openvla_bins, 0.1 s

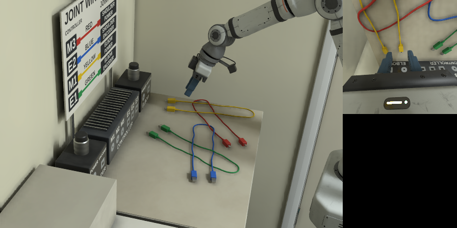R 60 -83 1698, -45 75 49, -11 49 -86, 36. Camera 868, 6 -86 -50

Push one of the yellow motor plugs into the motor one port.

123 131 129 128 125 129 83
